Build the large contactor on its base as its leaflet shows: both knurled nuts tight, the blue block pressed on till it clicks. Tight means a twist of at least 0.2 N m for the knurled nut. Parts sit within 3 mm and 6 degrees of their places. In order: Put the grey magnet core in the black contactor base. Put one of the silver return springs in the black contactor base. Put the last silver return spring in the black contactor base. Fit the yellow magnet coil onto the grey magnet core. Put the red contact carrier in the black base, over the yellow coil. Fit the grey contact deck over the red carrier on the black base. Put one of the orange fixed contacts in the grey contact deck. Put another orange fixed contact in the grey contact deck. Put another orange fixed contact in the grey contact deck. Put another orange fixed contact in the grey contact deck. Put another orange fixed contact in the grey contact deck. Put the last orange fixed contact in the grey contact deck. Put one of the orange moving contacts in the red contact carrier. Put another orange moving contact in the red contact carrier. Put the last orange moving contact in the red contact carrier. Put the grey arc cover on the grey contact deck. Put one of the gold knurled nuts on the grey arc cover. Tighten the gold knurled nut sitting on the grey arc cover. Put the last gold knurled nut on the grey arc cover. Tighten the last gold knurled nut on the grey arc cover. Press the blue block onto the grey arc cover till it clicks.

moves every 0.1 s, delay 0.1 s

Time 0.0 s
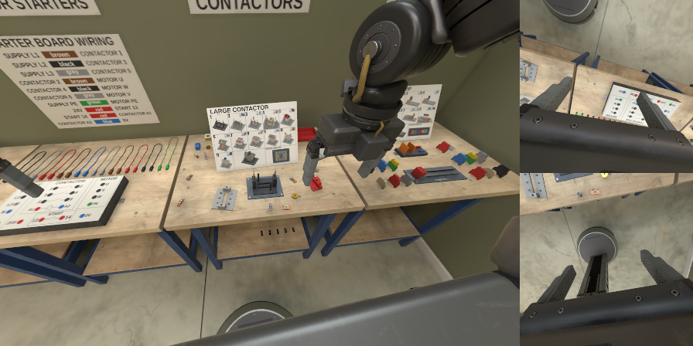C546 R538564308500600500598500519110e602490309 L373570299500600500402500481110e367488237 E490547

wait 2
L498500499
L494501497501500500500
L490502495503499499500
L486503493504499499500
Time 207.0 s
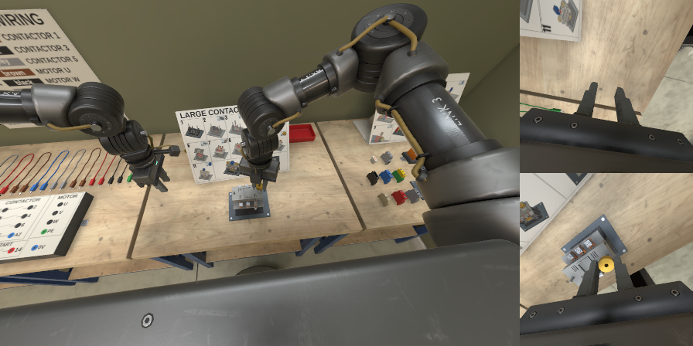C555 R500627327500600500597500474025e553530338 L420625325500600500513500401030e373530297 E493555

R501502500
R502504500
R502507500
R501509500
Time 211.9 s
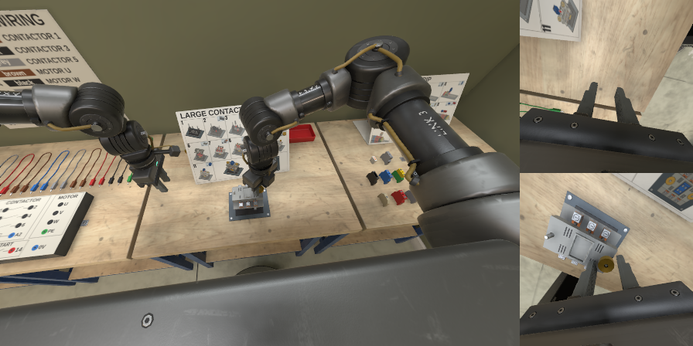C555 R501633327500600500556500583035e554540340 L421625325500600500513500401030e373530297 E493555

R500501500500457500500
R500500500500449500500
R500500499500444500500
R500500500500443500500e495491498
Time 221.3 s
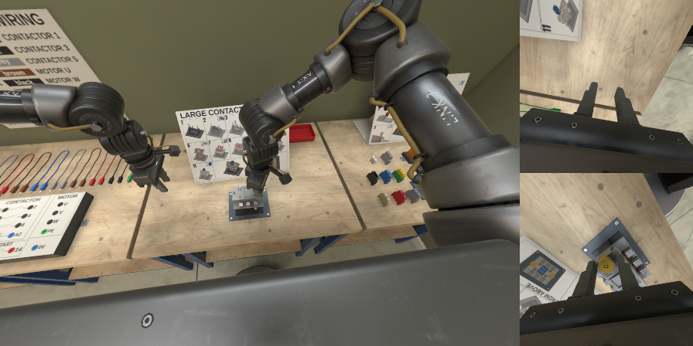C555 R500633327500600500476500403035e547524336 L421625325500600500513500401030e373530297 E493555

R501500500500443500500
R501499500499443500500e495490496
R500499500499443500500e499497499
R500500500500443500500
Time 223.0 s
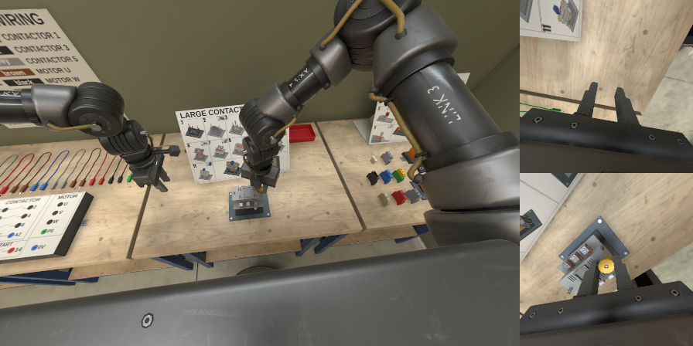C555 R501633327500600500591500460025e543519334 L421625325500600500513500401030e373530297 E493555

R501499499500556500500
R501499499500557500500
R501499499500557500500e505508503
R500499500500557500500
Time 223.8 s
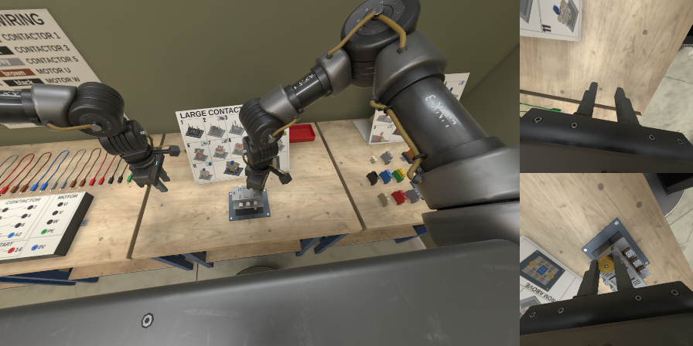C555 R500633327500600500457500410025e549527337 L420625325500600500513500401030e373530297 E493555

R501499500500556500500
R501499500501556500500
R501499500501556500500e504507502
R501499500500557500500
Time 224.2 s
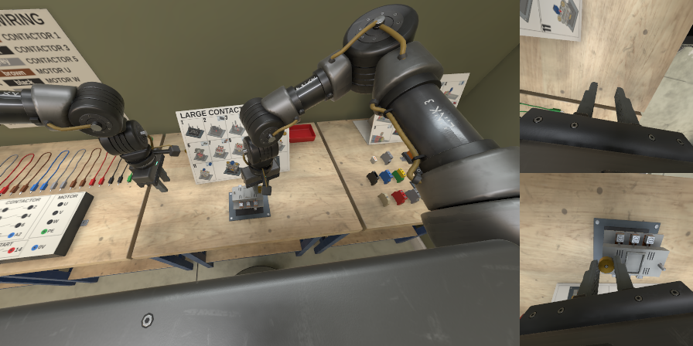C555 R500633326500600500403500477025e551532338 L421625325500600500513500401030e373530297 E493555

R501499500500557500500
R501499500500557500500e502506501
R501499500500556500500
R501499500500557500500
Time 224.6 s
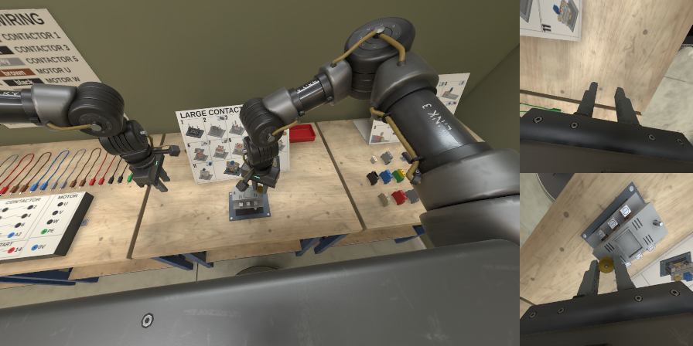C555 R500633326500600500411500546025e553534339 L421625325500600500513500401030e373530297 E493555

R501499500500557500500
R501499500500556500500
R501499500500557500500e503505501
R501499500500556500500e498494499
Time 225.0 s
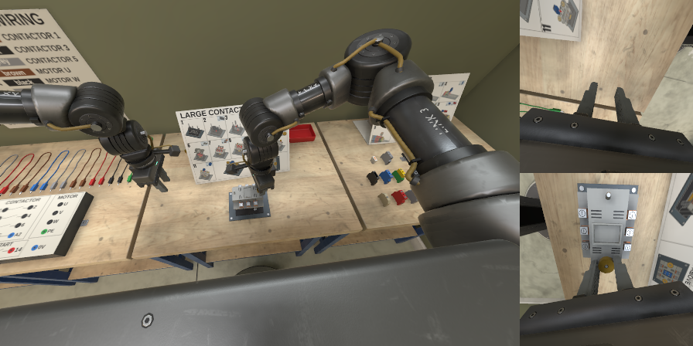C555 R500633326500600500472500596025e554538340 L421625325500600500513500401030e373530297 E493555

R501499500500556500500
R501499500500556500500e500500500
R501499500500553500500
R501499499500535500500
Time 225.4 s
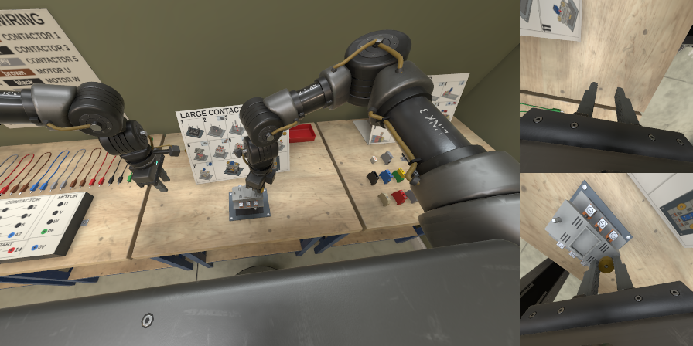C555 R500633327500600500558500582025e554539340 L421625325500600500513500401030e373530297 E493555

hold
hold
R501499499500500500500
hold
hold
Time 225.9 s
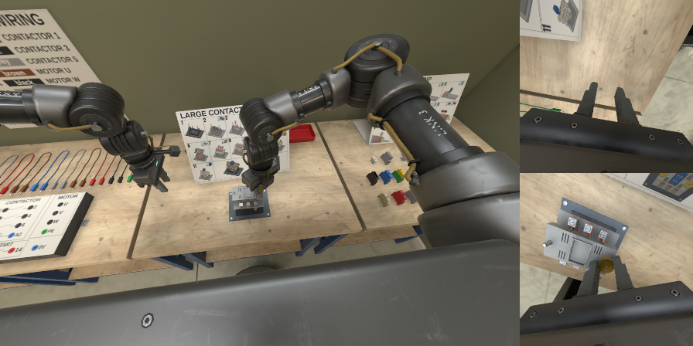C555 R500633327500600500574500567025e554540340 L421625325500600500513500401030e373530297 E493555

R501499499500499500510
hold
hold
hold
R500500500500488500500
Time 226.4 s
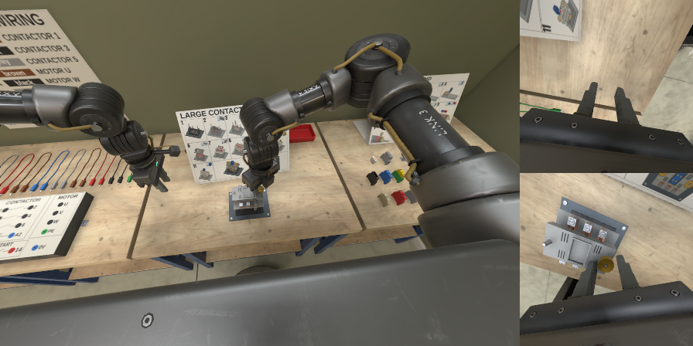C555 R501633327500600500574500568035e554540340 L421625325500600500513500401030e373530297 E493555

R500500500500467500500
R500500500500450500500e496490498
R500499499500444500500
R500499499500443499500
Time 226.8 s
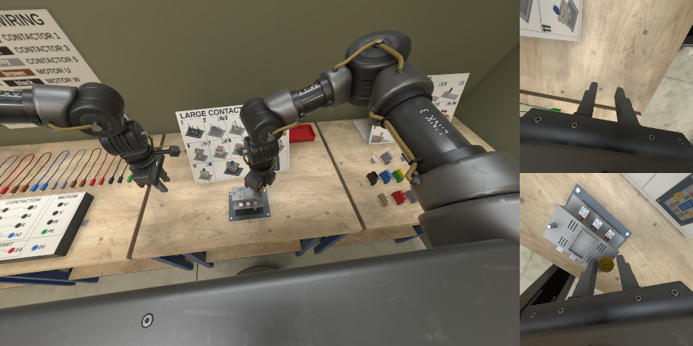C555 R501633327500600500532500595035e553536339 L421625325500600500513500401030e373530297 E493555

R500499500500443500500
R500500500500443500500e495492498
R501500500500444500500
R500500500500443500500e496490498
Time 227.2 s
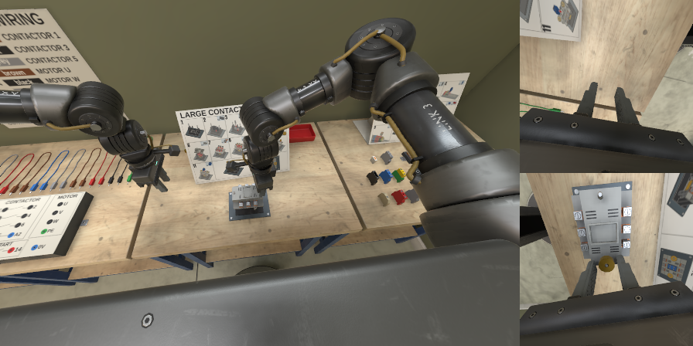C555 R500633327500600500463500593035e552534339 L421625325500600500513500401030e373530297 E493555

R500500500500443500500
R500500500500444500500
R500500500500444500500e495489497
R500500500500444500500
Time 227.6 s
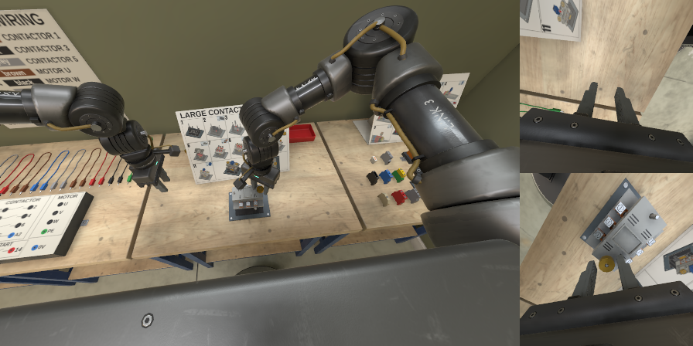C555 R500633327500600500407500537035e551531338 L421625325500600500513500401030e373530297 E493555

R500499500500443500500
R500500499500444500500
R500500499500444500500e494490497
R500500500500444500500
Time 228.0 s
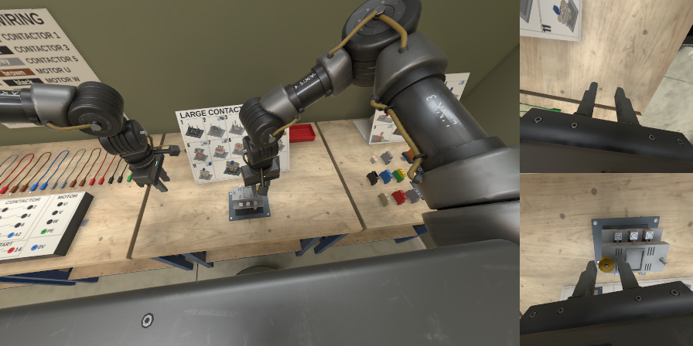C555 R501633327500600500413500450035e548525337 L421624325500600500513500401030e373530297 E493555

R500499500500443500500
R500500500500443500500e494490496
R500499500500444500500
R501500500500443500500
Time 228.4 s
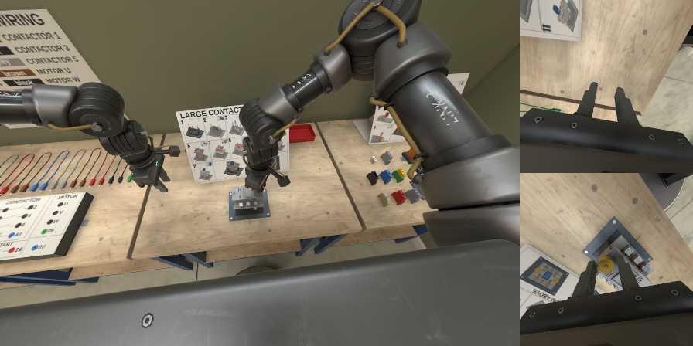C555 R500633327500600500476500403035e545522335 L420625325500600500513500401030e373530297 E493555

R501500500500444500500
R500500500499443500500e499498499
R500500500499444500500
R500500500500444500500
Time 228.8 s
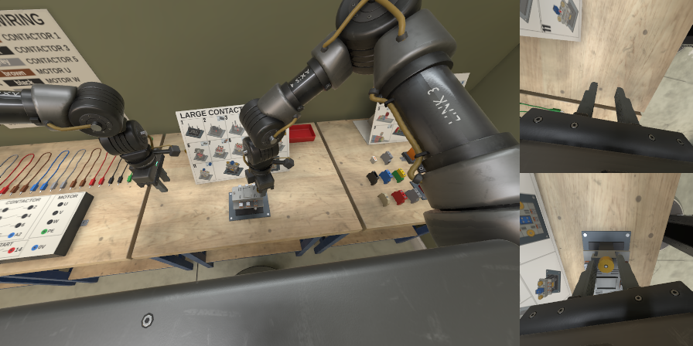C555 R501633327500600500545500410035e544520334 L421625325500600500513500401030e373530297 E493555

R500499500500443500500e500499500
R500499500500455500500e505505503
R500500500500477500500
R501501500500494500500
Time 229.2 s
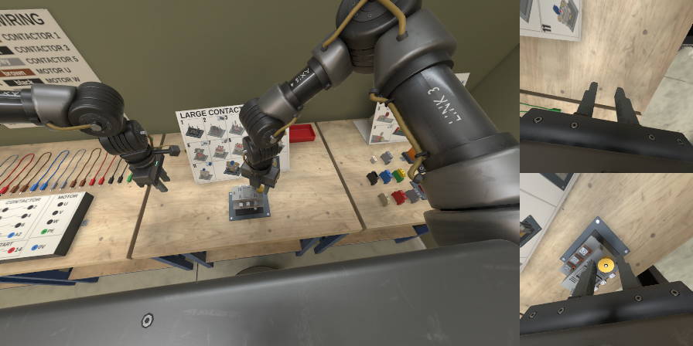C555 R500633327500600500594500465035e545520335 L421625325500600500513500401030e373530297 E493555

hold
hold
R500500500500500500480
R500500500
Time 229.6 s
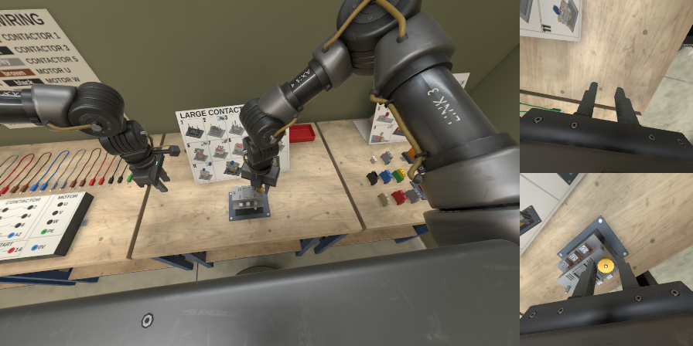C555 R501633327500600500595500470035e545521335 L421625325500600500513500401030e373530297 E493555

hold
hold
R501499499500504500500
R501499499500523500500
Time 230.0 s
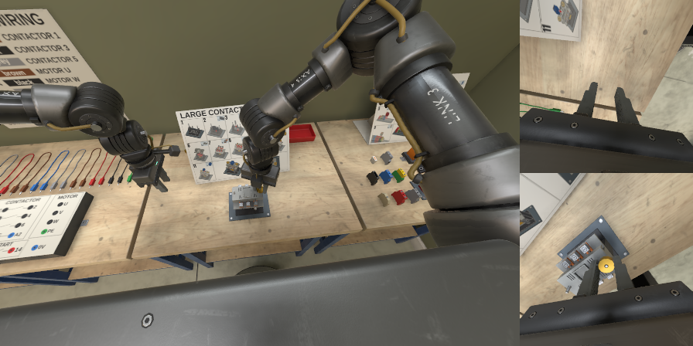C555 R500633327500600500595500469025e545521335 L421625325500600500513500401030e373530297 E493555

R501499499500543500500
R501499499500554500500
R501499499500556500500
R501499500500557500500
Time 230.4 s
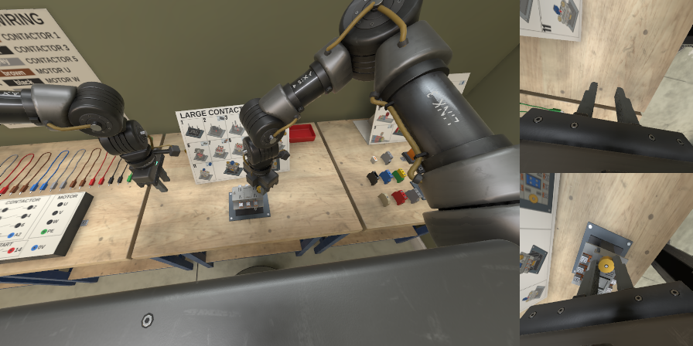C555 R501633326500600500554500416025e547524336 L421625325500600500513500401030e373530297 E493555

R501499500500557500500e504506502
R501499500500557500500
R501499500500557500500
R501499500500557500500
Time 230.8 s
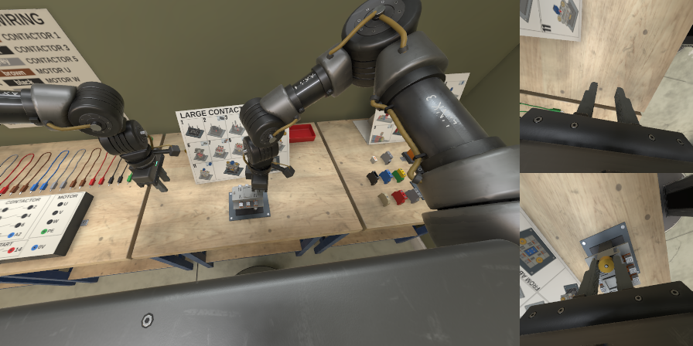C555 R501633327500600500486500401025e549527337 L421625325500600500513500401030e373530297 E493555

R501499500500557500500
R501499500500557500500e504507502
R501499500500557500500
R501499500500557500500
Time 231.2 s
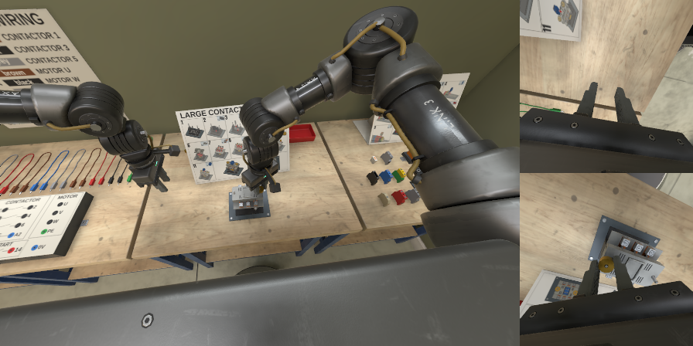C555 R500633327500600500419500442025e551531338 L421625325500600500513500401030e373530297 E493555

R501499500500557500500
R501499500500556500500e502507501
R501499500500556500500
R501499500500557500500
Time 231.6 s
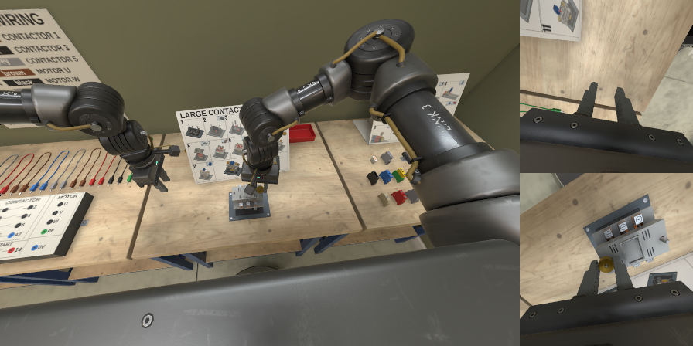C555 R500633326500600500402500518025e553535339 L421625325500600500513500401030e373530297 E493555

R501499500500557500500
R501499500500557500500e502506501
R501499500500557500500e500502500
R501499500500556500500e498494499
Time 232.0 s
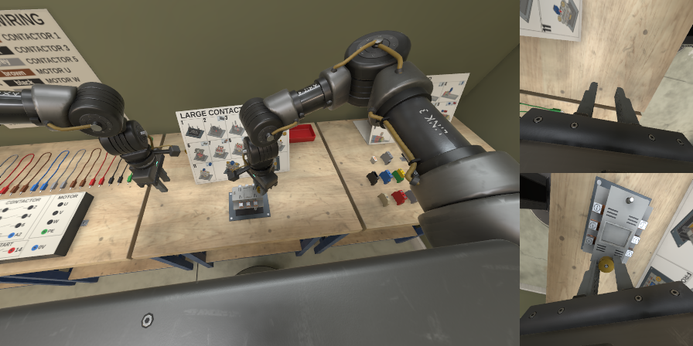C555 R500634327500600500454500589025e554539340 L421625325500600500513500401030e373530297 E493555

R501499500500557500500
R501499500500557500500
R501499500500556500500e500502500
R501499500500556500500e498492499
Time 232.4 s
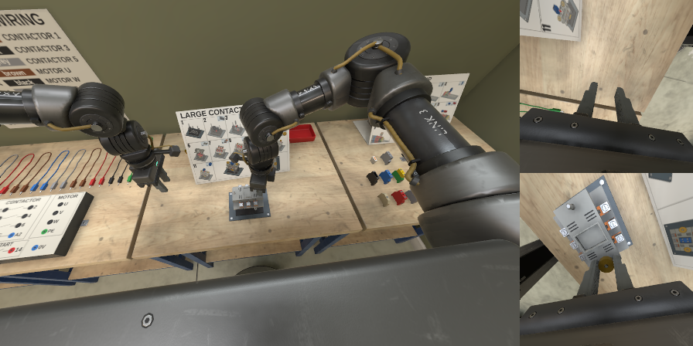C555 R500633327500600500524500597025e554539340 L421625325500600500513500401030e373530297 E493555

R501499500500552500500
R501499500500535500500
hold
hold
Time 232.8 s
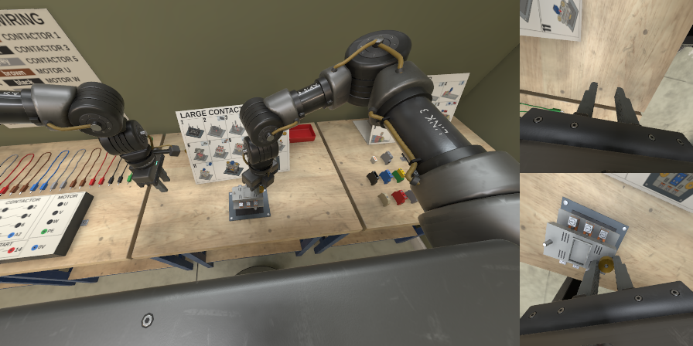C555 R500633327500600500574500567025e554538340 L421625325500600500513500401030e373530297 E493555

hold
R501499499500500500510
hold
hold
hold
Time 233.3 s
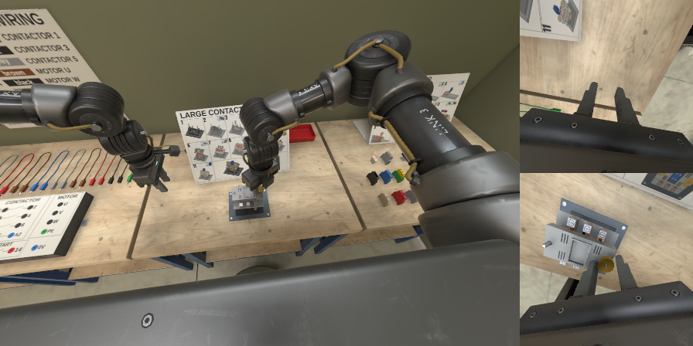C555 R501633327500600500575500566035e554538340 L421625325500600500513500401030e373530297 E493555

R500500500500496500500
R500500500500477500500e498494499
R500500500500457500500
R500499500500446500500
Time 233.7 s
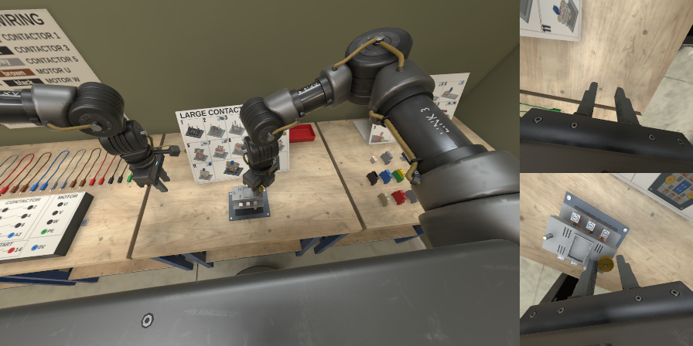C555 R501633327500600500551500586035e553536339 L421625325500600500513500401030e373530297 E493555

R500499500500444500500e496490498
R500500500500444500500
R500500500500444500500
R500500499500443500500e496490498
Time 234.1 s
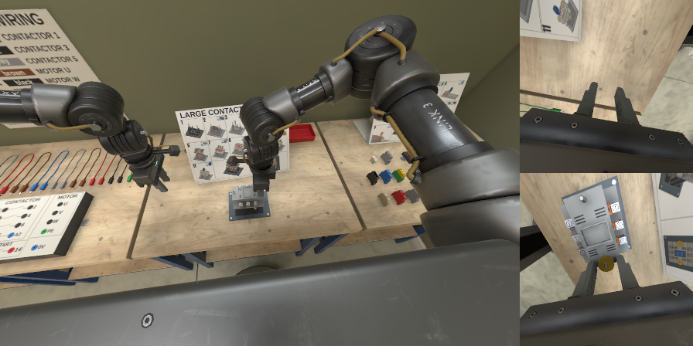C555 R500633327500600500474500597035e552533339 L421625325500600500513500401030e373530297 E493555

R500500499500443500500
R500500500500442500500
R500499500500444500500
R501499500500444500500e495489497
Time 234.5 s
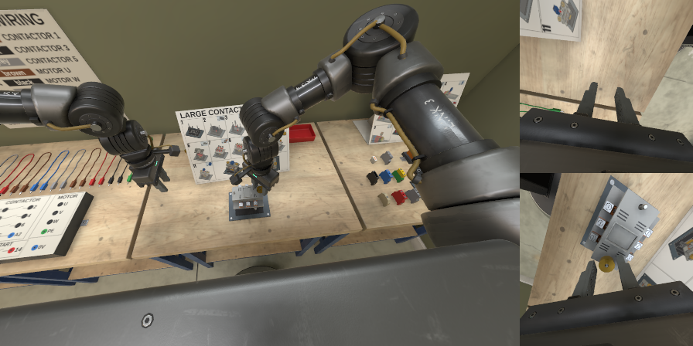C555 R500633327500600500418500557035e551530338 L421625325500600500513500401030e373530297 E493555

R500500500500443500500
R500500500500443500500
R500500500500443500500e495490497
R500499500500443500500
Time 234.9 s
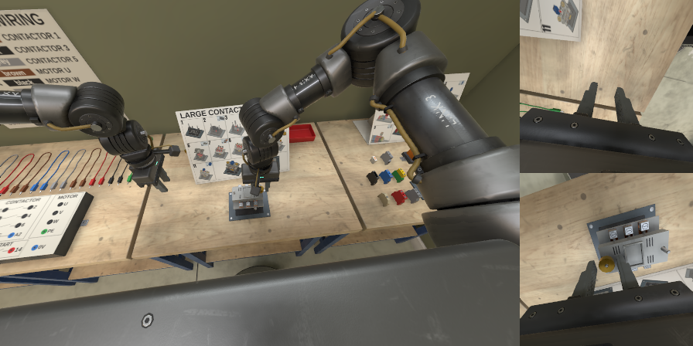C555 R500633327500600500402500480035e549527337 L421625325500600500513500401030e373530297 E493555

R500499500500443500500
R500500499500444500500e495492497
R501500500500444501500
R501500500500444500500e494490496
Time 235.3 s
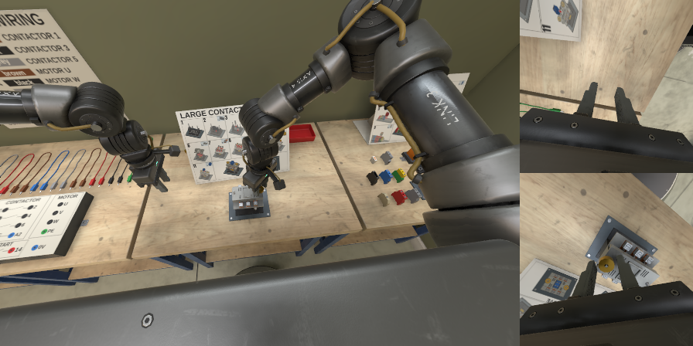C555 R500633327500600500447500415035e546523336 L421625325500600500513500401030e373530297 E493555

R500500500500444500500
R499500500500443500500e497496498
R500500500500443500500
R500500500500443500500
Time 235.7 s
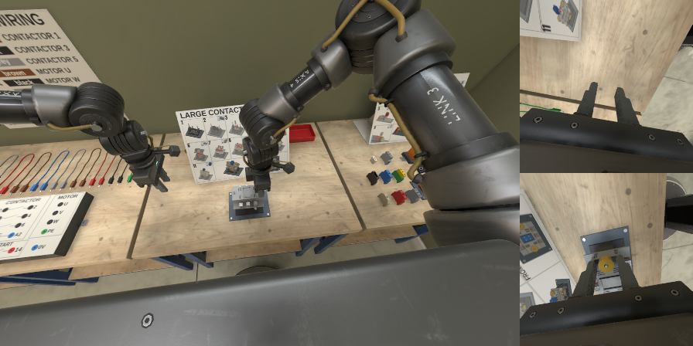C555 R501633327500600500534500406035e544520334 L421625325500600500513500401030e373530297 E493555

R501499500500443500500e502501501
R500499500499444500500e505505503
R500500500499448500500
R500501500500466500500
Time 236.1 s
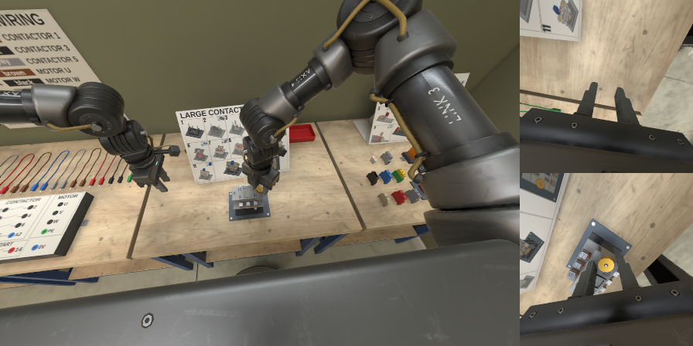C555 R500633327500600500586500450035e545520334 L420625325500600500513500401030e373530297 E493555

R500500500500486500500
hold
hold
hold
R501500500500500500480
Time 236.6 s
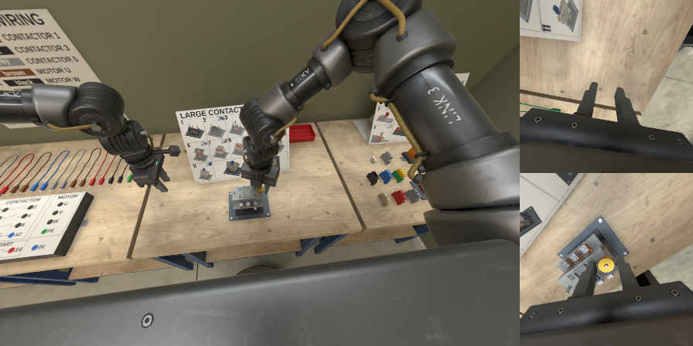C555 R500633327500600500595500469035e544520334 L421625325500600500513500401030e373530297 E493555

hold
hold
R501500499
hold
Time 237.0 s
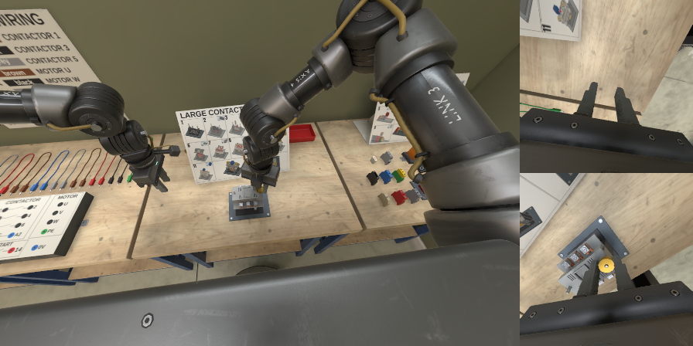C555 R501633327500600500595500469025e544520334 L421625325500600500513500401030e373530297 E493555

hold
R501500499500512500500
R501500499500532500500
R501500499500548500500
R501500499500554500500
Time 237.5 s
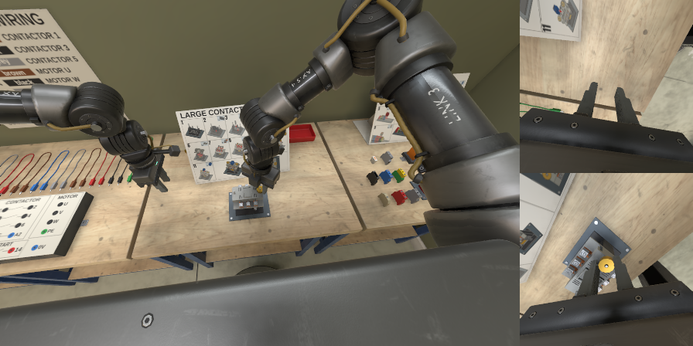C555 R501633327500600500583500444025e545521335 L421625325500600500513500401030e373530297 E493555

R500500499500555500500e504507503
R500500499500555500500
R500500499500555500500
R500500500500554500500
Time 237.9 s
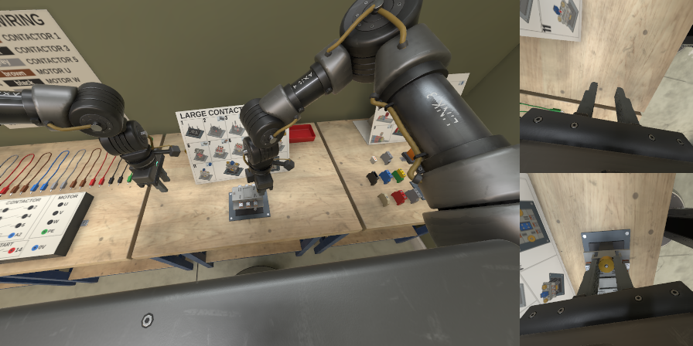C555 R500633327500600500510500400025e548525336 L420625325500600500513500401030e373530297 E493555

R500500500500555500500e503508502
R500500500500554500500
R500500500500555500500
R500500500500554500500
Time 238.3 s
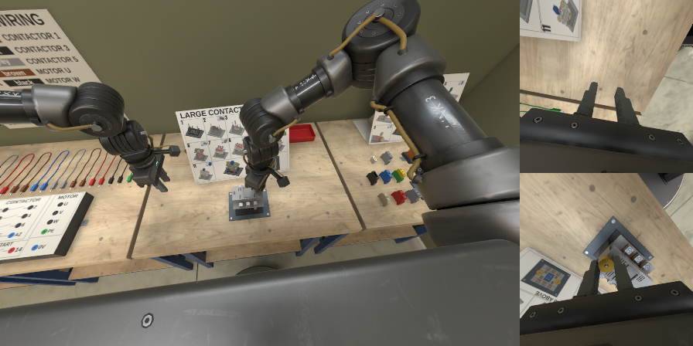C555 R500633327500600500437500422025e550529338 L421625325500600500513500401030e373530297 E493555

R500500500500555500500
R501500500500554500500e502506501
R501500500500554500500
R501499500500554500500
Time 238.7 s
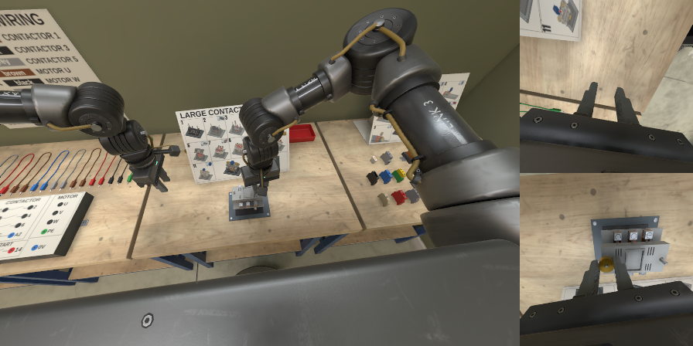C555 R501633327500600500401500488024e551532339 L421625325500600500513500401030e373530297 E493555

R501499500500555500500
R501499500500555500500
R501499500500555500500e502506501
R501499500500554500500
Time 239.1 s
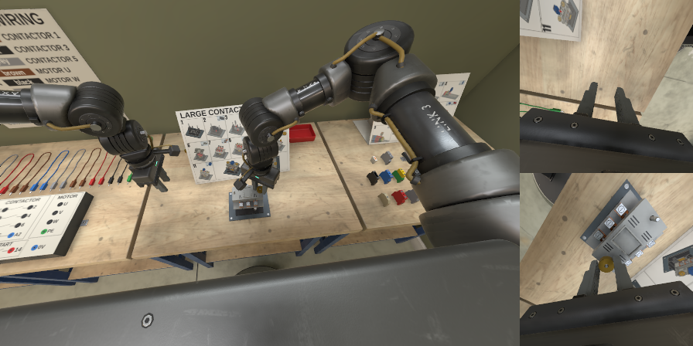C555 R500633326500600500421500561024e553536339 L421625325500600500513500401030e373530297 E493555

R501499500500554500500
R501499500500555500500
R501499500500543500500
R501499500500524500500
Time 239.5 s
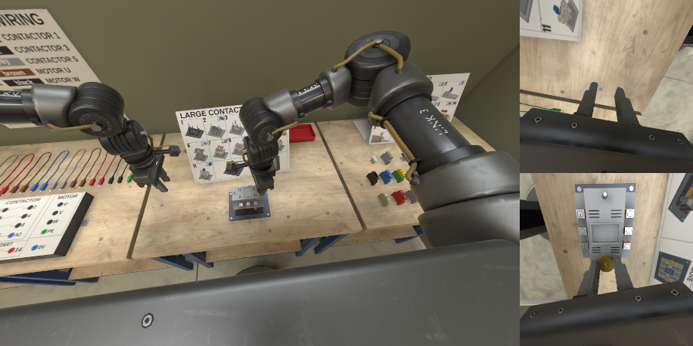C555 R501633327500600500479500598025e554539340 L420625325500600500513500401030e373530297 E493555

hold
hold
hold
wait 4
R499499499500519500500e497489499
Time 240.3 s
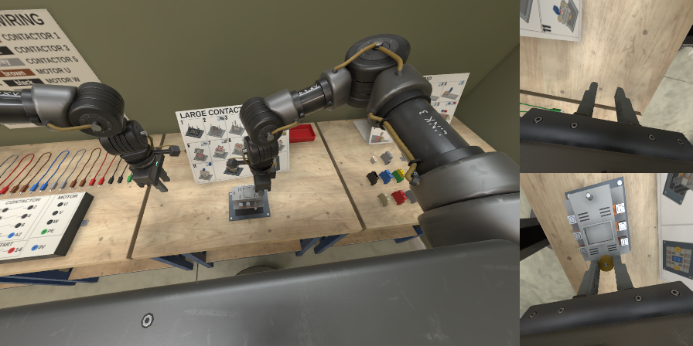C555 R501633327500600500486500599024e554540340 L421625325500600500513500401030e373530297 E493555

R499499499500538500500e497489499
R499499500500547500500
R500499500500544500500
R501499500500529500500
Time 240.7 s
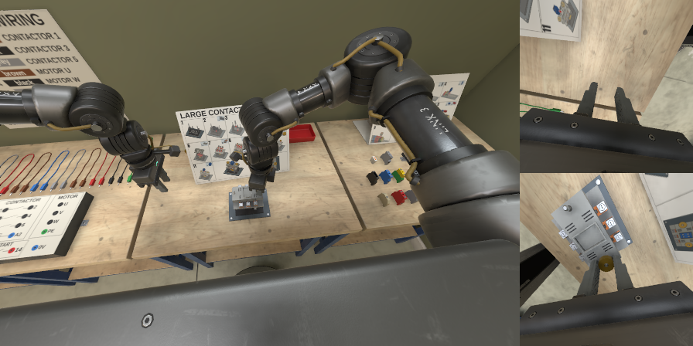C555 R500633327500600500527500596025e553538340 L421625325500600500513500401030e373530297 E493555

R501499500500513500500
hold
R500499500
hold
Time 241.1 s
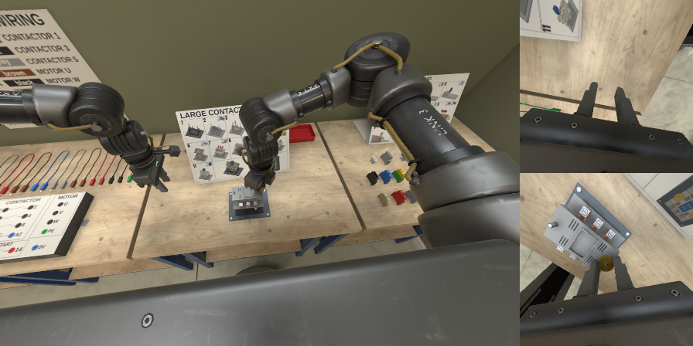C555 R500633327500600500550500587025e554539340 L421625325500600500513500401030e373530297 E493555

R500499500500501500510 L500497505500498499509
R500499500500501500509 L498492515501495496500
R501492500 L496489529501490493500
R502480501e504482498 L494491542502485490500
